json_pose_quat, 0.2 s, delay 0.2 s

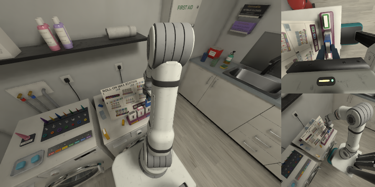R 417 -177 214, 1 -3 -100, -100 -2 0, 21. Base. Camera -5 113 787, 62 -32 -71, -46 -89 0
{"arm": {"position": [0.417, -0.177, 0.214], "rotation": [0.007, 0.713, -0.701, 0.011], "gripper": 0.021}, "base": [0.000, 0.000, 0.000]}

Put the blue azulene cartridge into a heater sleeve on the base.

{"arm": {"position": [0.418, -0.177, 0.163], "gripper": 0.000}}
